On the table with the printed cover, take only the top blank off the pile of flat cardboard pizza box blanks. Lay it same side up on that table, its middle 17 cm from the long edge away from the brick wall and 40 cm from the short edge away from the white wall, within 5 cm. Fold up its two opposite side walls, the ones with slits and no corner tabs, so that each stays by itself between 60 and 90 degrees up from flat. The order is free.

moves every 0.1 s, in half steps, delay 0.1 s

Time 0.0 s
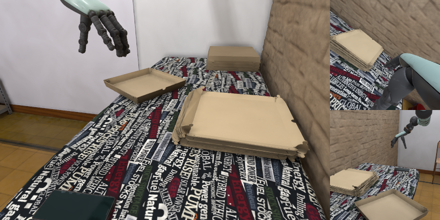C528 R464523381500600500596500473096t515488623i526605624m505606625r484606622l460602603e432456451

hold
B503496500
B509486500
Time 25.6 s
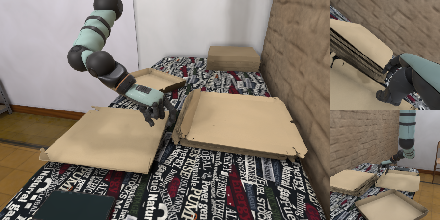C528 R497579387522597495595478477048t515519624i524583626m505581625r489540565l473538558e454501453

Ri500498500m500498500
Ri500498500m500498500r500500501
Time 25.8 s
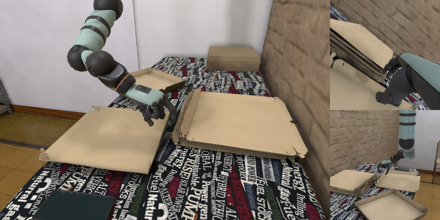C528 R496579387522597495595477477050t515517624i524582625m505581625r489540565l473538559e454501453

Ri500497500m500497500 B495500500
Ri500497500m500497500 B486500500
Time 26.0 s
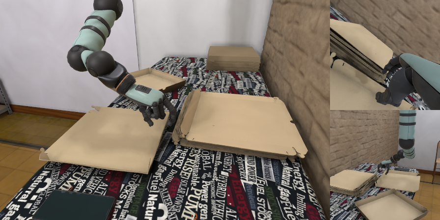C528 R497579387522597495595477478049t515516624i524581625m505580625r489540566l473538559e454501453

Ri500497500m500498500 B475500500
R498500501 B464500500
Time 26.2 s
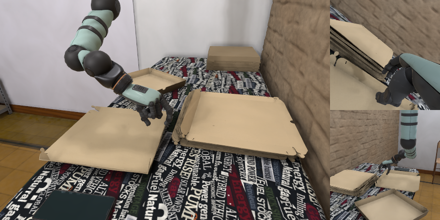C528 R493579388522597495595477478047t515516624i523579625m505578625r489540566l473538559e451501454

B454500500
B446500500
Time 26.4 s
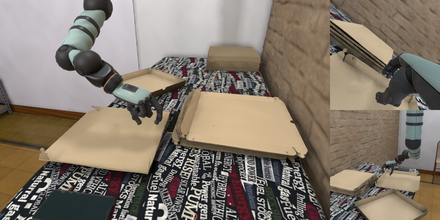C528 R484579390522597495595477478046t515516624i523578625m505577625r489540566l473538559e444501456

B441500500
B438500500
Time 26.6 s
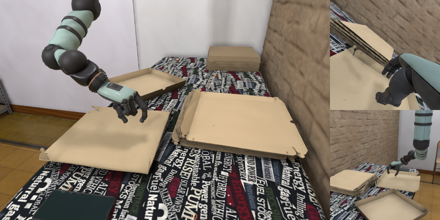C528 R472579393522597495595478478046t515516624i523578625m505577625r489540566l473538559e432501459

B437500500
B437500500
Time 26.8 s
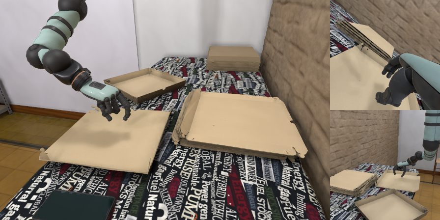C528 R458579397522597495595478478046t515516624i523578625m505577625r489540566l473538559e419501463

B440500500
B445500500
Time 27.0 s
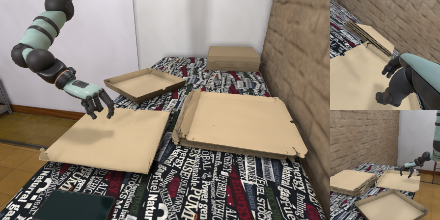C528 R445579401522597495595478478046t515516624i523578625m505577625r489540566l473538559e405501467

B452500500
B460500501
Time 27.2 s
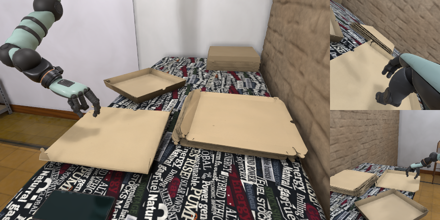C528 R433579404522597495595478478046t515516624i523578625m505577625r489540566l473538559e393501470

B470500501
B481500500
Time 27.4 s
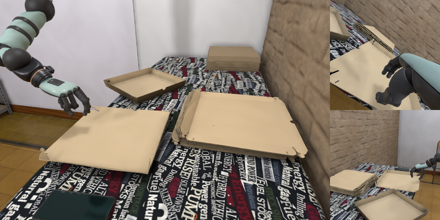C528 R425579407522597495595477478046t515516624i523578625m505577625r489540566l473538559e384501473

B492500499
hold
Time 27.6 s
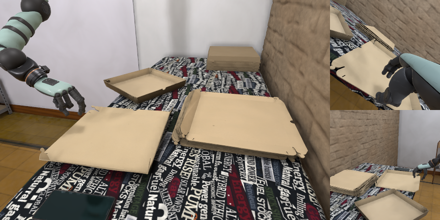C528 R422579407522597495595477478046t515516624i523578625m505577625r489540566l473538559e379501474

hold
hold
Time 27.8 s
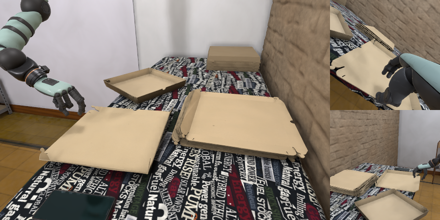C528 R422579407522597495595477478046t515516624i523578625m505577625r489540566l473538559e379501474

hold
R496510487499498498500
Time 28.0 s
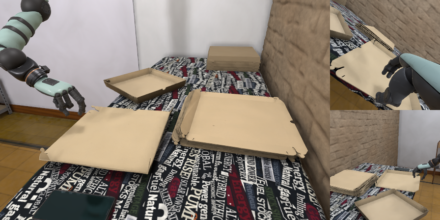C528 R422579407522597495595477478046t515516624i523578625m505577625r489540566l473538559e379501474

R492520471499498496500
R487524464499498496500
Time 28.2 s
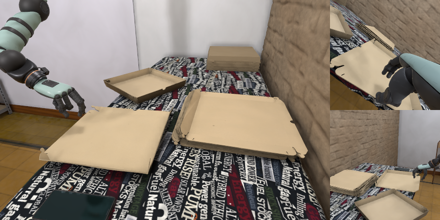C528 R422581405523597495595476479046t515516624i523578625m505577625r489540566l473538559e379501472

R490526472499496496500
R495534483498498492500
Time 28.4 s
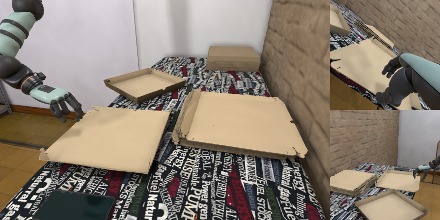C528 R420584402525597495595475480046t515516624i523578625m505577625r489540566l473538559e377500466

R498542492497500490500
R502538501
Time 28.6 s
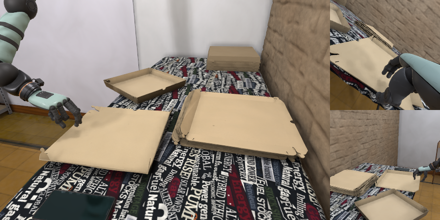C528 R420588400528596494594471480046t515516624i523578625m505577625r489540566l473538559e375498459

R508528500
R516516499
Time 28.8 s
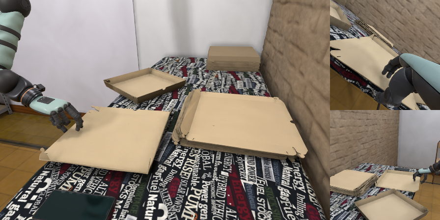C528 R420592400530595493593470480046t515516624i523578625m505577625r489540566l473538559e373497453

R519504494
R519500494501500504500
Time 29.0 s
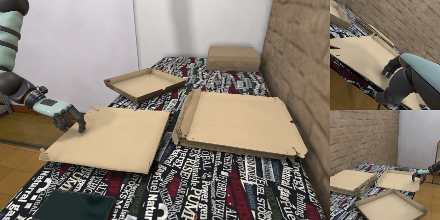C528 R422593399529595493593470480046t515516624i523578625m505577625r489540566l473538559e373496450

R518500497503500510500
R515498500506500519500
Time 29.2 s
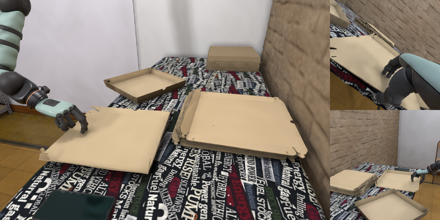C528 R424593399527596494594472480046t515516624i523578625m505577625r489540566l473538559e374496451

R512494499506500527500
R512494499507500531500
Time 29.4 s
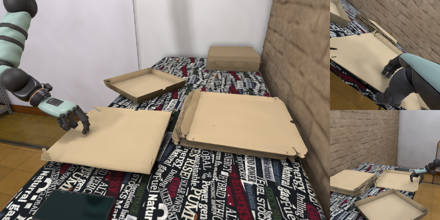C528 R426593399519598496596481480047t515516624i523578625m505577625r489540566l473538559e377498455

R510494499507500531500
R506498498504500522500t501501500
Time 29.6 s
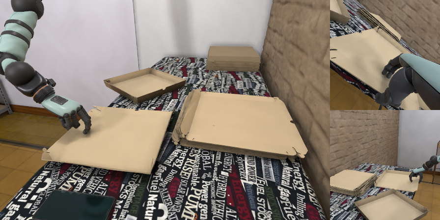C528 R426592399507600499598493480048t514514624i523578625m505577625r489540566l473538559e380499460

Rt501507500i500497500m500498500r500500499
R500502500t501512499i500495500m500496500r500500497l500500498
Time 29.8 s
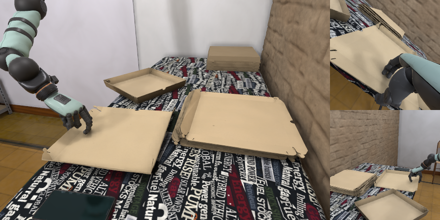C528 R427591398501600500598499480049t515513624i523578625m505577625r489540566l473538559e381499462

Rt501517498i499493499m500494499
Rt501518497i499492499m500495498r500500497l500500498
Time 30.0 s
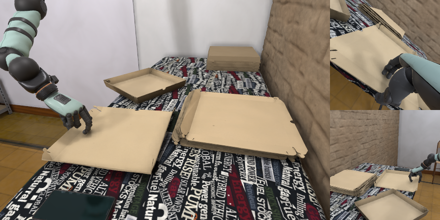C528 R426591398501600500598499480043t515517624i523576625m505574625r489540564l473538558e381499463

Rt502526493i499488498m500490497r500500497l500500498
Rt504536486i499482496m500485495l500500498
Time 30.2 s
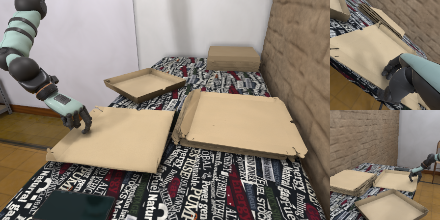C528 R427591399501600500598499480032t515525623i523573625m505571623r489540563l473538557e381499463

Rr500500497l500500498
Rt504528486i499482494m500483494l500500498
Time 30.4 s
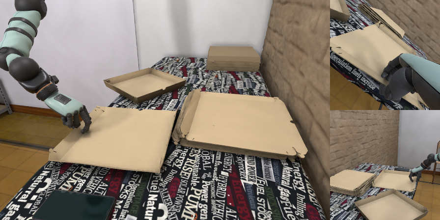C528 R427591398501600500598499480009t516541619i522565623m505566622r489540561l473538556e381499463

Rt503520490i499483494m500483494r500501497l500501498
Ri499482494m500482494r500501497l500501498
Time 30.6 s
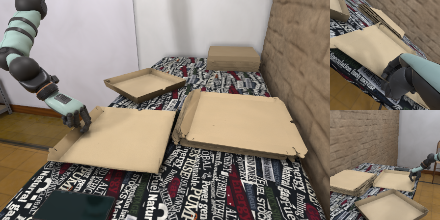C528 R427591398501600499598499480002t517546617i522562623m505563622r489541559l473538554e381499463

Rt503521490m500484495l500501498
Rt503523487i499484495m500484494r500501498l500501498
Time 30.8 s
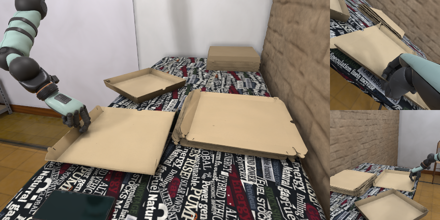C528 R427591398501600499598499480000t516545618i522559623m505560622r488541557l473539553e381499463

R499506502502502508500t504525486i499484494m500483493
R502504501505502517500i499482494r500501499l500501499
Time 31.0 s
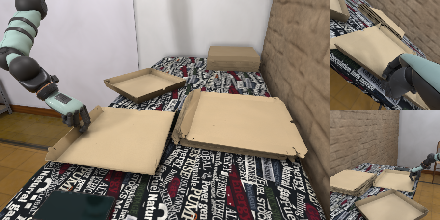C528 R427591398501600499598499480000t516546619i522559623m505560623r488542556l472540552e381499463

R506504500506500521500
R506506500506500521500
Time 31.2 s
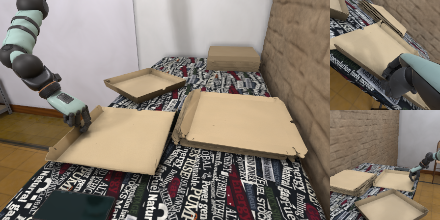C528 R428590398494600501598506479000t516545619i521558624m505559623r488542556l472540551e382500463

R504506501504500515500
R500506500502500508500
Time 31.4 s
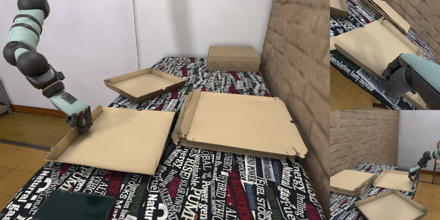C528 R429590398487599503597513480000t516545619i521558624m505558623r488543556l472540551e383499463

Rt504528484i499482492m500483492
hold
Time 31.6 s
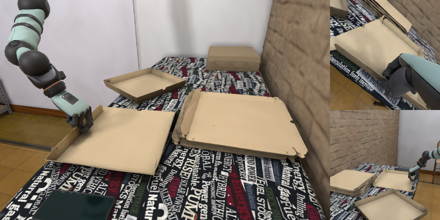C528 R429590398486599503597515480000t516545619i521558624m505558623r488543556l472540551e384499463

hold
hold
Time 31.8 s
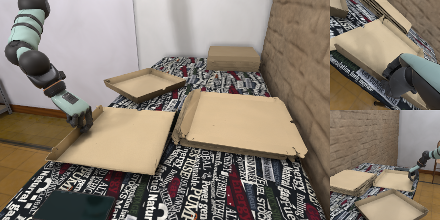C528 R429590398486599503597515480000t516546619i521558624m505557623r488543556l472540551e384499463

R496506501t503520489i499487495m500488494
R494504502t501506498i500496499m500496499
R492502502499500498500t500499500i500501500m500501500
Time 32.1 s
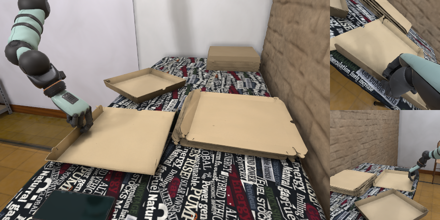C528 R429590398486599503597515480000t516546619i521558624m505558623r488543556l472540551e384499463

R490500503499500496500
R492494502500502494500t500500499
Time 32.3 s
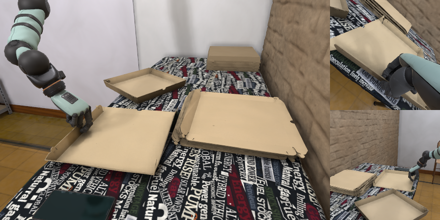C528 R428590398487599502597514480000t516544620i522559625m505558624r488543556l472540551e384500463

R496484501500502492500i500500499m500501499
R496470501498500492500t500498500i500503500m500503500
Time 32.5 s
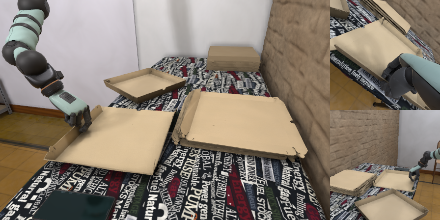C528 R428589398489599503597511480002t516542620i522560624m505559624r488543556l472540551e383500464

R496458501498500492500t500489502i501509501m500509501r500499503l500499503
R498442499498500492500t499481503i501513501m500512501r500499505l501498505
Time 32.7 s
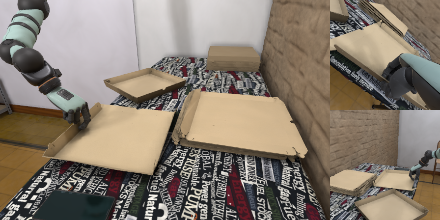C528 R427586398492600502598508479003t516542620i522561624m505560623r488543556l472540551e382500465

R498432499500500492500t499481503i501512501m500512501r500499505l501498506
R498432501500500492500t499487502i501507500m500506501r500499506
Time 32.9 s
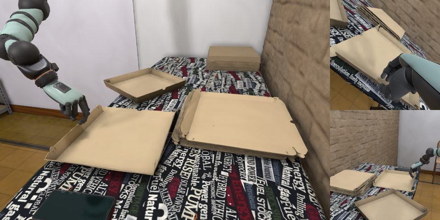C528 R427580398495600500598505479020t516533622i522568625m505568624r488542558l473539554e382500467

R498438501500500494500i500502500m500503501r500499505l500499503
R499464502501498496500r500499504
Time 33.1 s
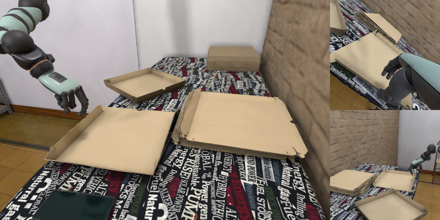C528 R427572398498600500598502479037t515522623i523574625m505574625r489541562l473538557e381500468

R499488498
Rl500500501
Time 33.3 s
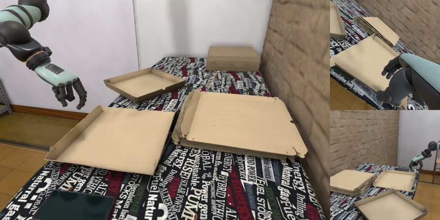C528 R427567399500600500598500480039t515520624i523574625m505574625r489540565l473537559e381500467

Rr500500501
R501502502
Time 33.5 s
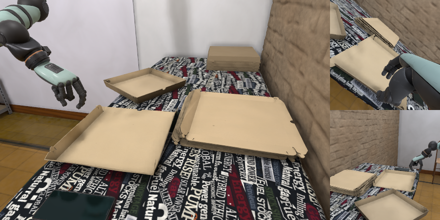C528 R427567398500600500598500480040t514520624i523574625m505574625r489540565l473537559e381500467

hold
hold
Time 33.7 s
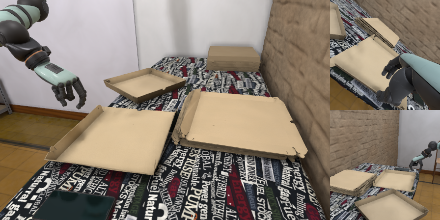C528 R427567398500600500598500480040t514520624i523574625m505574625r489540566l473537559e381500467

hold
hold
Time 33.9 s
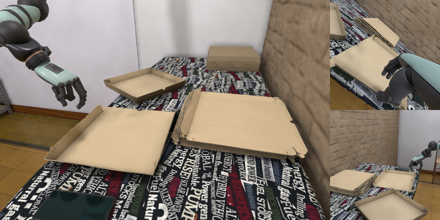C528 R427567398500600500598500480040t514520624i523574625m505574625r489540566l473537559e381500467

hold
hold
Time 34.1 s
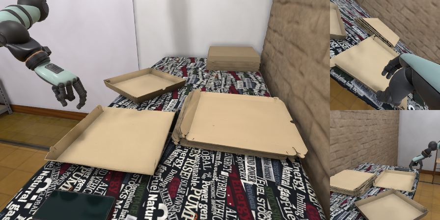C528 R427567399500600500598500480040t514520624i523574625m505574625r489540566l473537559e381500467

hold
hold
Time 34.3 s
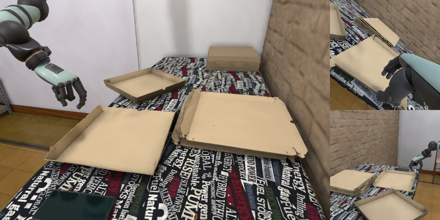C528 R427567399500600500598500480040t514520624i523574625m505574625r489540566l473537559e381500467

done
